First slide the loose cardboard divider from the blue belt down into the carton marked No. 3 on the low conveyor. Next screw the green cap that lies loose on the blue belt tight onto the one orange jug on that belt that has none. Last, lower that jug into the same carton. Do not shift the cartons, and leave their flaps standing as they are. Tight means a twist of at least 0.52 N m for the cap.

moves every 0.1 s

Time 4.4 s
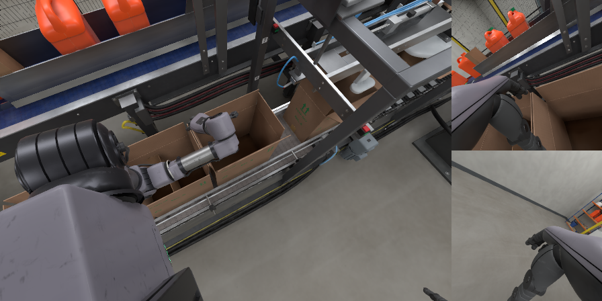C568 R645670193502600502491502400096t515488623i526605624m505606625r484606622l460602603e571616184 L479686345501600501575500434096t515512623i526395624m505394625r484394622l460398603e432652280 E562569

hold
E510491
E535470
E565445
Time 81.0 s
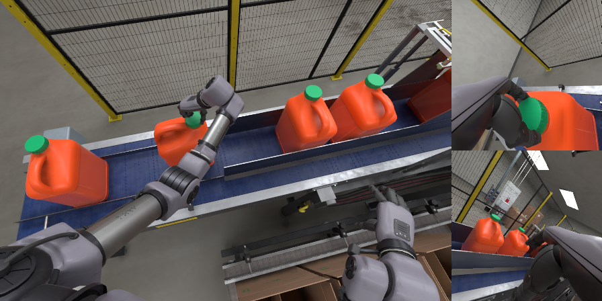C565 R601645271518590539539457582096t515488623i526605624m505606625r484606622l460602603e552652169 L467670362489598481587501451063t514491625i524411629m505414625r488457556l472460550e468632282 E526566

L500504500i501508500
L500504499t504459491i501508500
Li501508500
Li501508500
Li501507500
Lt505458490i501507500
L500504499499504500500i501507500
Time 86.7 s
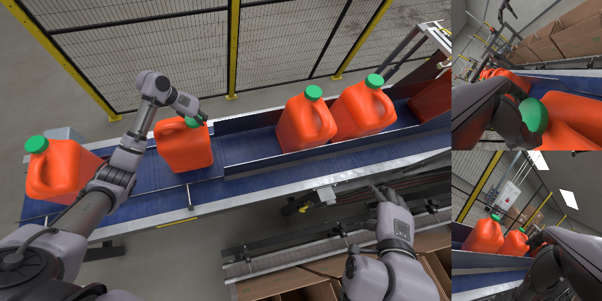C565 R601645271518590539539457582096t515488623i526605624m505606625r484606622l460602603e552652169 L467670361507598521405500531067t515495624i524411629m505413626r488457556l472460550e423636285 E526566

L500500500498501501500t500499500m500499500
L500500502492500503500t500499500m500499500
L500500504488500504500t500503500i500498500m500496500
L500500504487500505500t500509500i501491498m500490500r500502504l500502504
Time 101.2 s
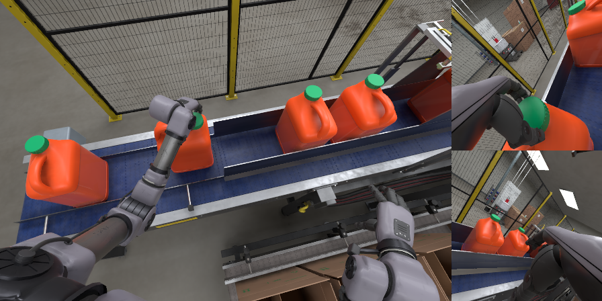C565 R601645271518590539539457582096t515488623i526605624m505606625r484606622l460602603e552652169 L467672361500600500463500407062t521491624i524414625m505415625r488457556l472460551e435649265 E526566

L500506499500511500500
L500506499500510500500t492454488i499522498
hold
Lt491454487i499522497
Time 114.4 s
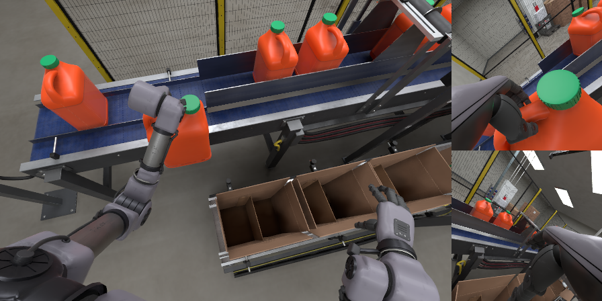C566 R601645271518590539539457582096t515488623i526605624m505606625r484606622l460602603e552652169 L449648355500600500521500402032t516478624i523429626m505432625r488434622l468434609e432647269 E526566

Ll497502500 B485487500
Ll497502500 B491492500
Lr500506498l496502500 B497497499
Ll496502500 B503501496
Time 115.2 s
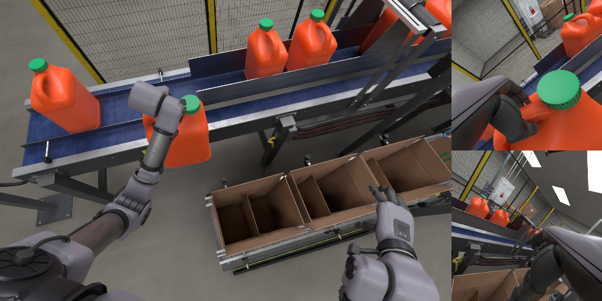C566 R601645271518590539539457582096t515488623i526605624m505606625r484606622l460602603e552652169 L449648355500600500521500402032t516478624i523429626m505432625r488434622l468434609e433647269 E526566

Ll496502500 B529508464
Ll496502500 B535509458
Lm500511496l496502500 B539510453
Ll496502500 B543511449
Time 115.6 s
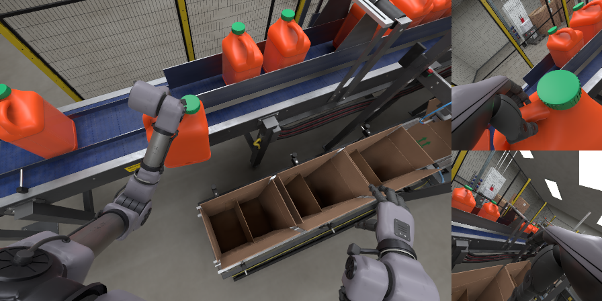C565 R601645271518590539539457582096t515488623i526605624m505606625r484606622l460602603e552652169 L449648355500600500521500402032t516478624i523429626m505432625r488434622l468434609e433647269 E526566

Ll496502500 B548513442
Ll496502500 B552514437
Ll496502500 B557514432
Ll496502500 B559514430
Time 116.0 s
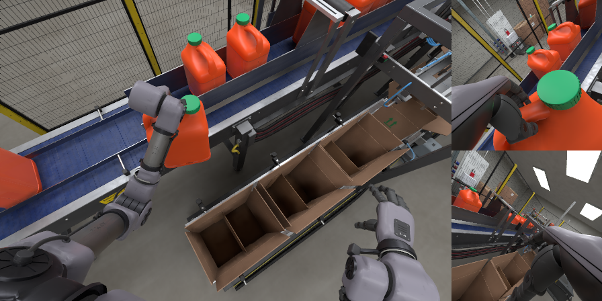C565 R601645271518590539539457582096t515488623i526605624m505606625r484606622l460602603e552652169 L449648355500600500521500402032t516478624i523429626m505432625r488434622l468434609e433647269 E526566

Ll496502500 B561515427
Ll496502500 B563516424
Ll496502499 B567516420
Ll496502499 B567516420
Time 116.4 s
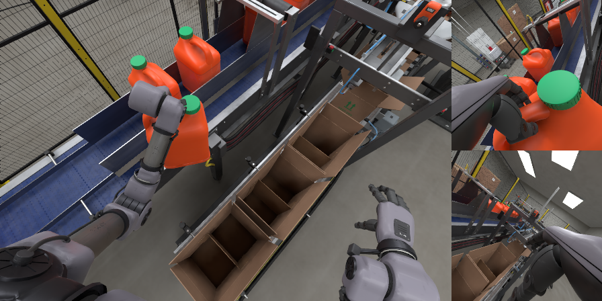C565 R601645271518590539539457582096t515488623i526605624m505606625r484606622l460602603e552652169 L449648355500600500521500402032t516478624i523429626m505432625r488434622l468434609e433647269 E526566

Ll495502500 B569516417
Ll495501500 B570516416
Li498523493l495501500 B570516417
Ll495501500 B570517417
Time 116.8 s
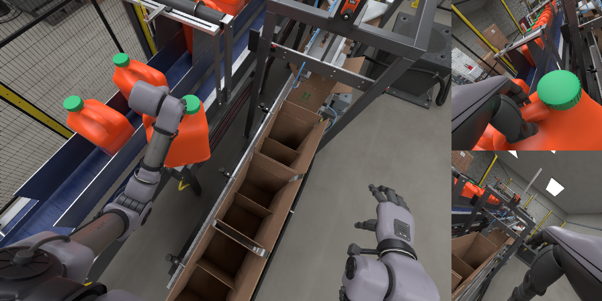C565 R601645271518590539539457582096t515488623i526605624m505606625r484606622l460602603e552652169 L449648355500600500521500402032t516478624i523429626m505432625r487434622l468434609e433647269 E526566

Ll495501500 B570517416
Ll495501500 B568516418
Ll495501500 B569516418
Ll495501500 B565516422
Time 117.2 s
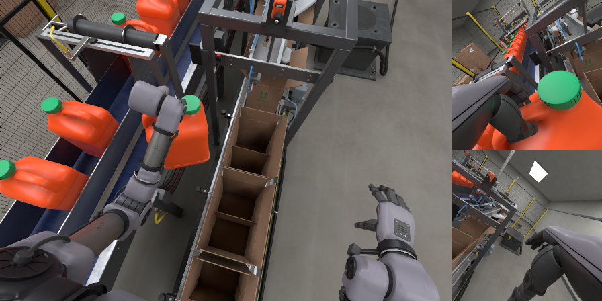C565 R601645271518590539539457582096t515488623i526605624m505606625r484606622l460602603e552652169 L449648355500600500521500402032t516478624i523429626m505432625r487434621l468433609e433647269 E526566

Ll495501500 B563515424
B561515427
B560515429
L500498501 B556514433
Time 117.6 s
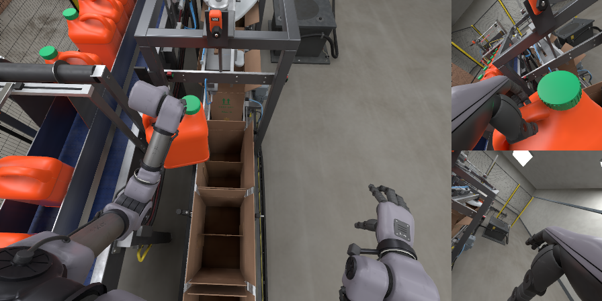C565 R601645271518590539539457582096t515488623i526605624m505606625r484606622l460602603e552652169 L449648355500600500521500402032t515478624i523429626m505432625r487434621l468433608e433647268 E526566

B552513437
B548512442
B544512447
B539511453
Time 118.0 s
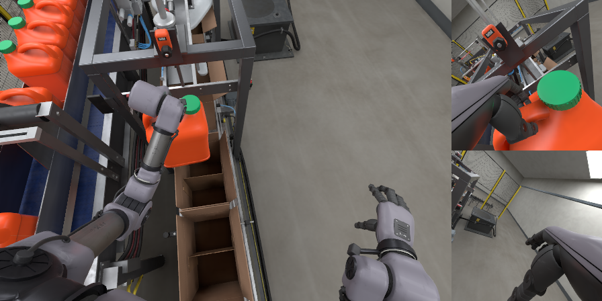C565 R601645271518590539539457582096t515488623i526605624m505606625r484606622l460602603e552652169 L449648355500600500521500402032t515478624i523429626m505432625r487434622l468433608e433647269 E526566

B534510458
B529508465
B524507471
B519505477
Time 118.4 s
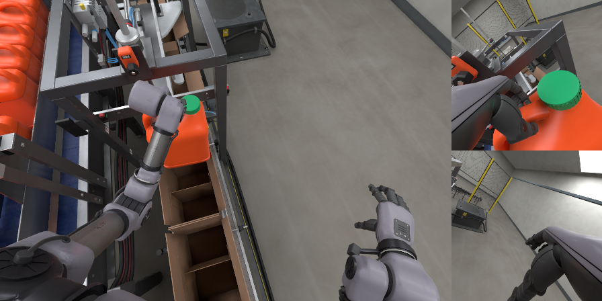C565 R601645271518590539539457582096t515488623i526605624m505606625r484606622l460602603e552652169 L449648355500600500521500402032t515478624i523429626m505432625r487434622l468433608e433647269 E526566

B514504483
B508503490
B503501495
hold
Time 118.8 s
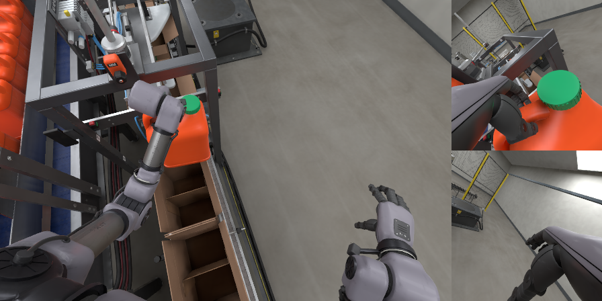C565 R601645271518590539539457582096t515488623i526605624m505606625r484606622l460602603e552652169 L449648355500600500521500402032t515478624i523429626m505432625r487434622l468433608e433647269 E526566

hold
hold
hold
hold
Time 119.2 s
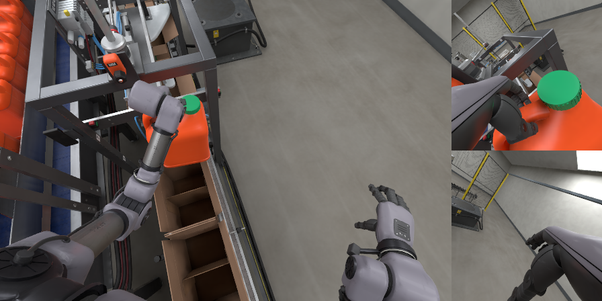C565 R601645271518590539539457582096t515488623i526605624m505606625r484606622l460602603e552652169 L449648355500600500521500402032t515478624i523429626m505432625r487434622l468433608e432647269 E526566

L498499497
L496500494500499500500
L493501489
L491502485500498499500
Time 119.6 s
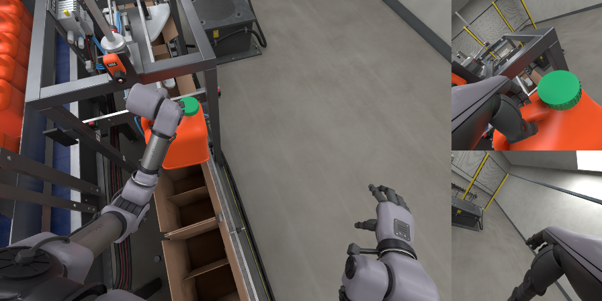C565 R601645271518590539539457582096t515488623i526605624m505606625r484606622l460602603e552652169 L447649352500600500522500402032t515478624i523429626m505432625r487434621l468433608e430648266 E526566

L488504480500497499500
L486505476500497499500
L484504474501497499500
L484504475501497499500
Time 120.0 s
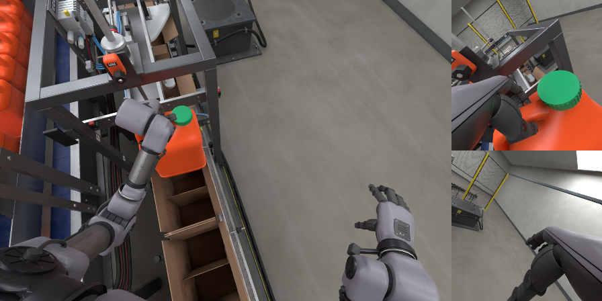C565 R601645271518590539539457582096t515488623i526605624m505606625r484606622l460602603e552652169 L442651343502600501526501403032t515478624i523429626m505432625r487434621l468433608e420650257 E526566

L486504478500498499500
L490503483500498499500
L493501489
L495500493
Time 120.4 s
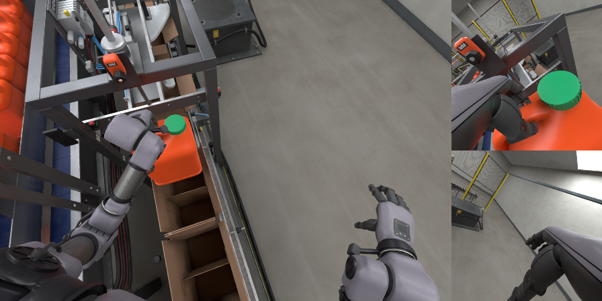C566 R601645271518590539539457582096t515488623i526605624m505606625r484606622l460602603e552652169 L437653335503600502529501404032t515478624i523429626m505432625r487434621l468433608e410649250 E526566

L497499496
hold
hold
hold
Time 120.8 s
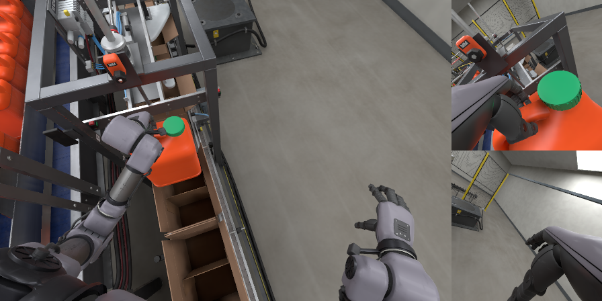C565 R601645271518590539539457582096t515488623i526605624m505606625r484606622l460602603e552652169 L436653334503600502529501404032t515478624i523429626m505432625r487434621l468433608e408648249 E526566

L500501501
L500503501
L500509500
L499515499
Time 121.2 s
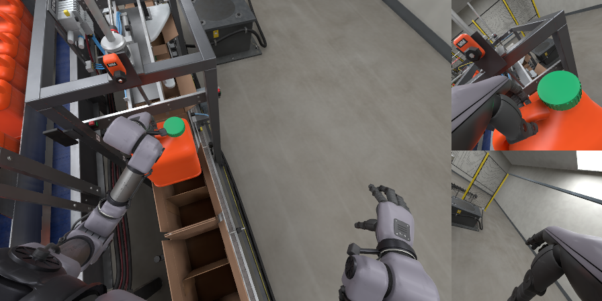C565 R601645271518590539539457582096t515488623i526605624m505606625r484606622l460602603e552652169 L436655334503600502529501404032t515478624i523429626m505432625r487434621l468433608e408649247 E526566

L499521499
L499527500
L500530500
L499532500
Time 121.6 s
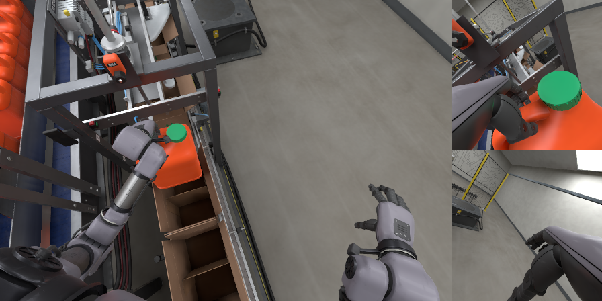C565 R601645271518590539539457582096t515488623i526605624m505606625r484606622l460602603e552652169 L436666334502600502529501404032t515478624i523429626m505432625r487434621l468433608e409650241 E526566

L498532501
L497529502r500505499l500501501
L498526503
L498522502
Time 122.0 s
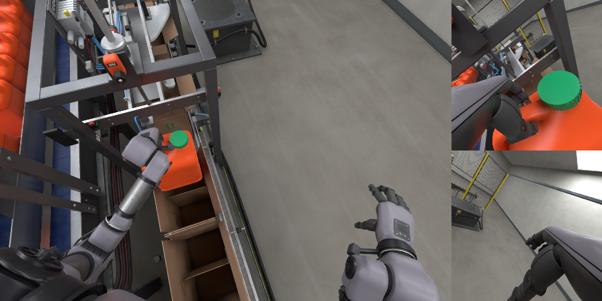C565 R601645271518590539539457582096t515488623i526605624m505606625r484606622l460602603e552652169 L435680334502600502529501404032t515477624i523429626m505432625r487433622l468433609e410651236 E526566

L498515502r500506498l500503500
L498509502
L500504501
hold
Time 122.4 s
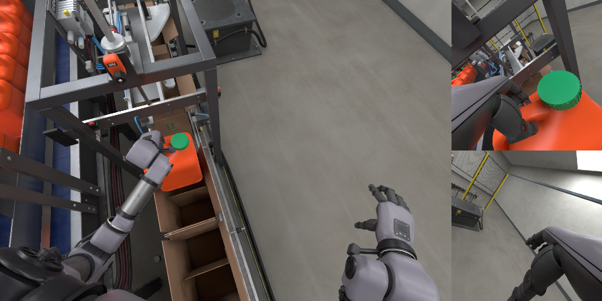C565 R601645271518590539539457582096t515488623i526605624m505606625r484606622l460602603e552652169 L435685335503600502529501404032t515478624i523429626m505432625r487434621l468434610e411651235 E526566

hold
hold
L499501500
L498504500500499500500
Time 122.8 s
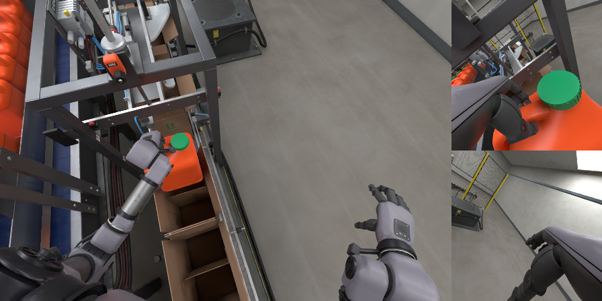C565 R601645271518590539539457582096t515488623i526605624m505606625r484606622l460602603e552652169 L435686335503600502529501404032t515478624i523429626m505432625r487434621l468434610e411651235 E526566

L497508500
L497512500
L497515500r500505499l500503499
L498516501
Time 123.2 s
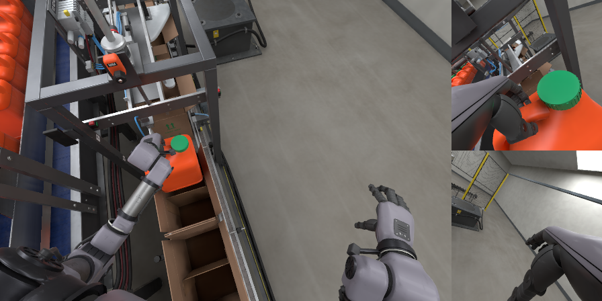C565 R601645271518590539539457582096t515488623i526605624m505606625r484606622l460602603e552652169 L433691335502600502530501405032t515478624i523429626m505432625r487434622l468434609e411651234 E526566

L499517501
L499518500l499501500
L499518500
L498518500
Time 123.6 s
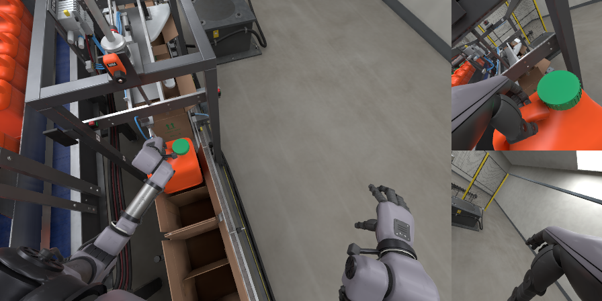C565 R601645271518590539539457582096t515488623i526605624m505606625r484606622l460602603e552652169 L433699335503600502530501405032t515478624i523429626m505432625r487433622l468434609e412651233 E526566

L498519500
L499520500
L500524500
L500526500
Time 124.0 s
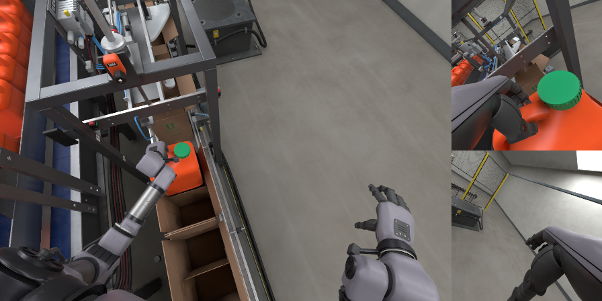C565 R601645271518590539539457582096t515488623i526605624m505606625r484606622l460602603e552652169 L432709335503600502530501405032t515478624i523429626m505432625r487433622l468434609e415652233 E526566

L499530500
L499532500501500499500
L499533500
L498533499
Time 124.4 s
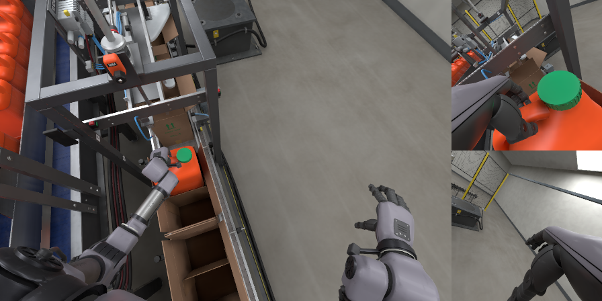C565 R601645271518590539539457582096t515488623i526605624m505606625r484606622l460602603e552652170 L432724335503600502530501404032t515478624i523429626m505432625r487433622l468434609e419653234 E526566

L498533499500500499500
L498533500
L499533500
L499533500
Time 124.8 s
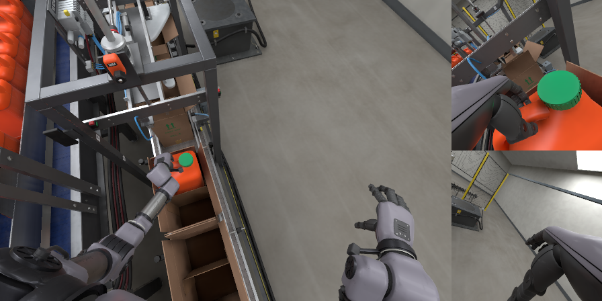C565 R601645271518590539539457582096t515488623i526605624m505606625r484606622l460602603e552652170 L431739334504600502529501404032t515478624i523429626m505432625r487433622l468434609e423653239 E526566

L498532500501500499500l499502500
L498530500
L498522501l499502500
L499515500l499502500
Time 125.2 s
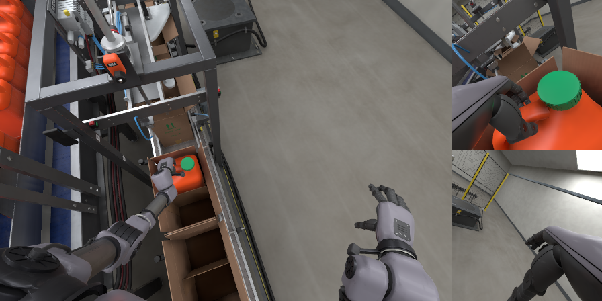C565 R601645271518590539539457582096t515488623i526605624m505606625r484606622l460602603e552652170 L431752334505600503529501404032t515478624i523429626m505432625r487433622l468434609e428653248 E526566

L499508500l499502500
Ll499503500
Ll499503499
Ll499503499
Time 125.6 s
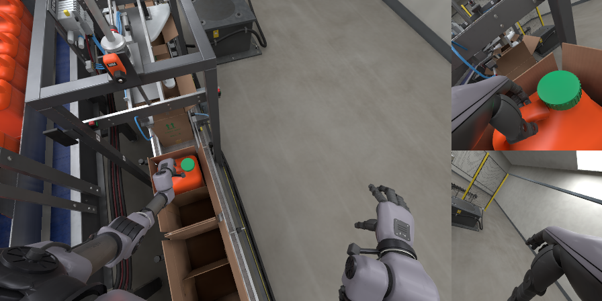C565 R601645271518590539539457582096t515488623i526605624m505606625r484606622l460602603e552652169 L431754334505600503529501404032t515478624i523429626m505432625r487434622l468434609e428652251 E526566

L500499500l499502500
R500504500e500504500 L500503500l499501500e500504498
R500510500e500510500 L500509500l499502500e500510499
R500516500e500517500 L500516500l499502500e500517499
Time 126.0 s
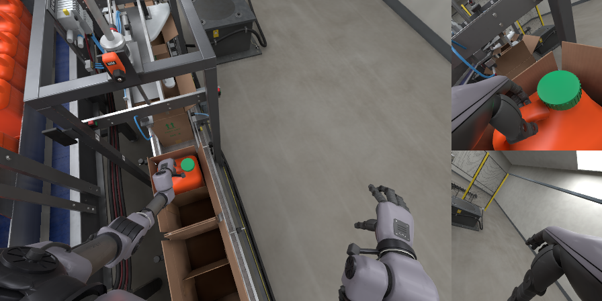C565 R601646271518590539539457582096t515488623i526605624m505606625r484606622l460602603e552652169 L431754334505600503530501404032t515478624i523429626m505432625r487434622l468434609e428653251 E526566

R500521500e499520499 L500521501l499502500e500519502
R500527500e497521498 L500527501l499502500e501519508
R500524500e498521499 L500524501l499503500e501520505
R500522501e499521500 L499522500l499503499e500521501
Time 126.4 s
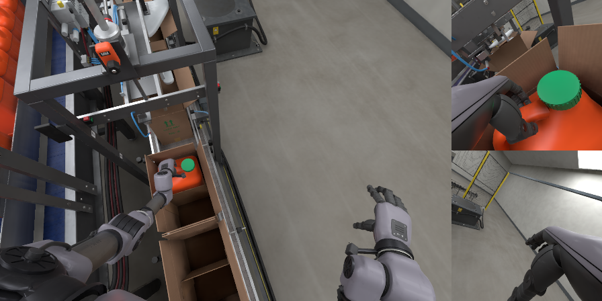C565 R601647271518590539539457582096t515488623i526605624m505606625r484606622l460602603e551652169 L431756334505600503529501404032t515478624i523429626m505432625r487433622l468434609e428652253 E526566

R500520501e500521500 L500521500l499503499e500521500
R500520500e500521500 L500520501l499502500e500521500
R500520500e500521500 L500519501l498501500e500521498
R500521500e500521500 L500520500l499501500e500521499
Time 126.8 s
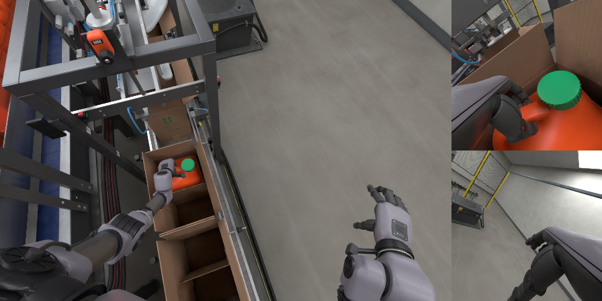C565 R601647271518590539539457582096t515488623i526605624m505606625r484606622l460602603e551652169 L431756334505600503529501404032t515478624i523429626m505432625r487434622l468434609e428652253 E526566

R500521500e500521500 L500521500l499502500e500521500
R500521500e500521500 L500521501l499502500e500521500
R500520500e500521501 L500520501l499502500e500521499
R500517501e501520501 L500517500l499502500e500521496
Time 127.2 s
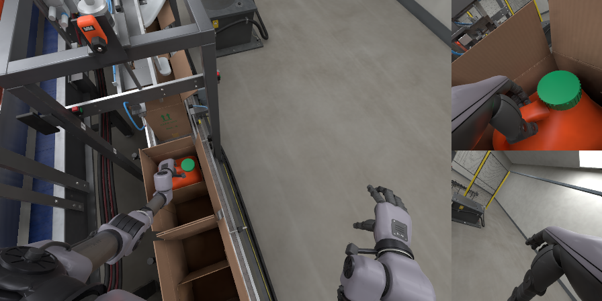C565 R601647271518590539539457582096t515488623i526605624m505606625r484606622l460602603e551652169 L431756334505600503529501404032t515478624i523429626m505432625r487434622l468434609e428652253 E526566

R500513501e503520503 L500513500l499502500e499522490
R500507500 L500506500l499503500e499513494
Le500504499
hold
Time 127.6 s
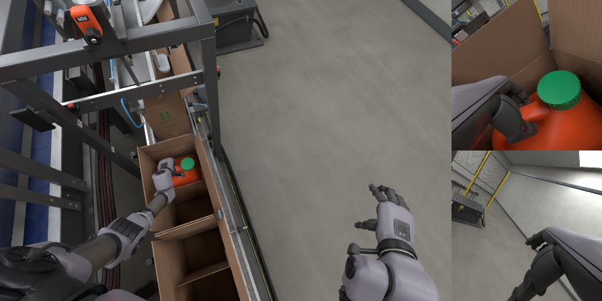C565 R601645271518590539539457582096t515488623i526605624m505606625r484606622l460602603e552652169 L431753335505600503529502404032t515478624i523429626m505432625r488434622l468434609e428653250 E526566

hold
R500500500
L500504498t503463486i498521493m500510496
Lt501482496i499510498m500504499r500502499l500501500
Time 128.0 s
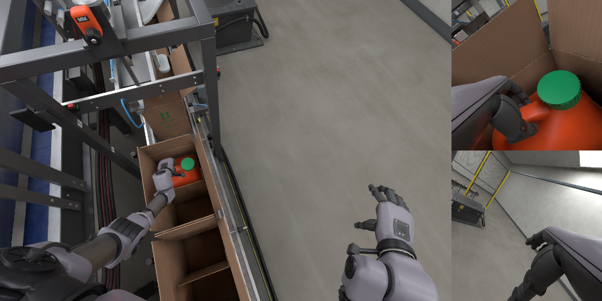C565 R601646271518590539539457582096t515488623i526605624m505606625r484606622l460602603e552652169 L431754335505600503529502404032t515478624i523429625m505432625r488434622l468434609e428653250 E526566

Lt501500500i500499500m500500501r500499500l500499500
Lt501500500m500499500
Lt500500499i500499500m500499500r500499500l500499500
Li500499500m500498499r500498500l500499500
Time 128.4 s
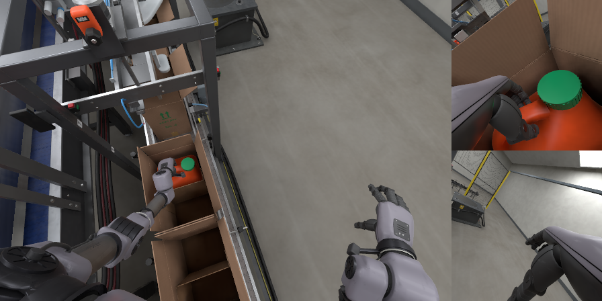C565 R601646271518590539539457582096t515488623i526605624m505606625r484606622l460602603e552652169 L431754335505600503529502404036t516481624i523428625m505431625r487433622l468433609e428653250 E526566

Lt500501500i500498501m500498500r500497500l500498500
Lt500505500i501494500m500495500r499493500l499494500
Lt500507500i501489500m500492500r499490500l498489500
Lt500507500i501485500m500489500r499489500l498489500
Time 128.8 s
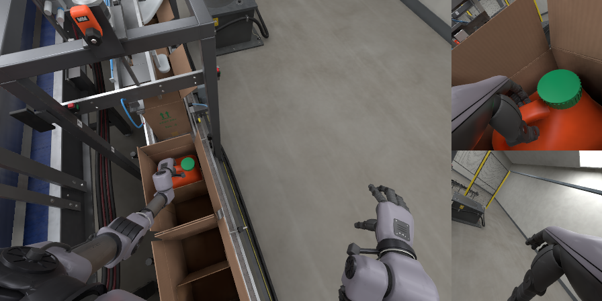C565 R601646271518590539539457582096t515488623i526605624m505606625r484606622l460602603e552652169 L431754335505600503530502404045t515485624i523423625m505426625r487426622l466427610e428653250 E526566

Lt500505500i501485500m500491500r499491500l498492500
Li501489499l499494500
Li500501500
Li499507500
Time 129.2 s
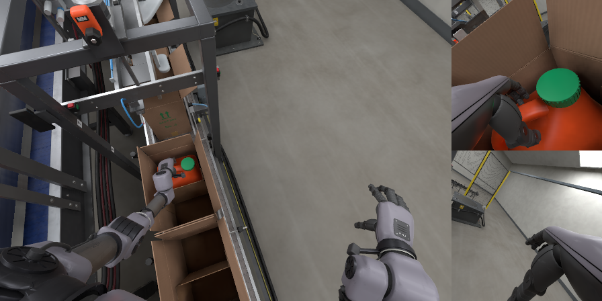C565 R601645271518590539539457582096t515488623i526605624m505606625r484606622l460602603e552652169 L431754334505600503529501404061t515489624i525409625m505417625r486417622l464417610e428653251 E526566

Li499508500
hold
Li500503500
L500498500
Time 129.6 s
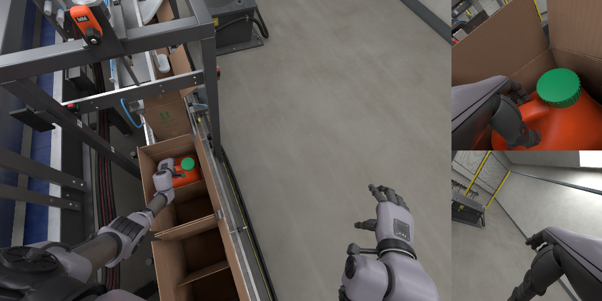C565 R601645271518590539539457582096t515488623i526605624m505606625r484606622l460602603e552652169 L431754334505600503529501404058t515490624i524416625m505417625r486417622l464416610e428653251 E526566

L500494500i500503501
L500488500i500501500
L499482500
L499474500i500499500
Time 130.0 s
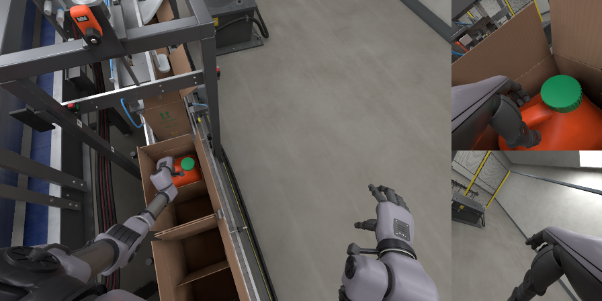C565 R601646271518590539539457582096t515488623i526605624m505606625r484606622l460602603e552652169 L431748334505600503530501404057t515490624i524418625m505417625r486417622l464416610e426653246 E526566

L500468500
L500462500
L500458500
L500452500
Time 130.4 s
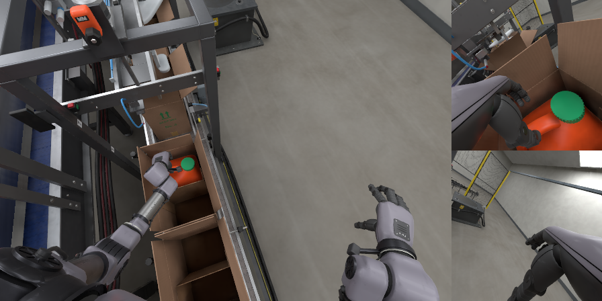C565 R601646271518590539539457582096t515488623i526605624m505606625r484606622l460602603e552652169 L431730334505600503530501404058t515490624i524417625m505417625r486417622l464416610e420653236 E526566

L500448500
L500447500
L501448501
L505449502501503500500
